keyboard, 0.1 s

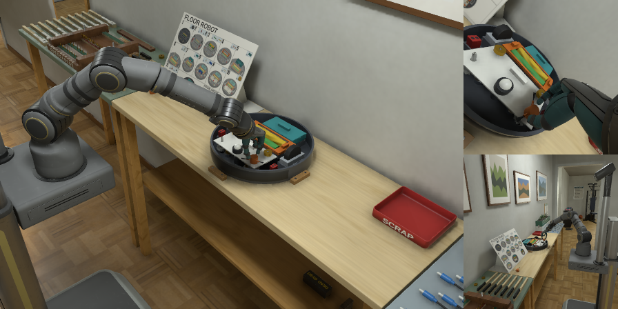R 69 834 1155, 0 100 1, 75 0 66, 15, tips 12 20 104, 13 58 105, 5 37 54. Base. Camera 922, 0 59 81, 100 -1 0

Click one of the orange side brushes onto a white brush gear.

> middle 0 0 2
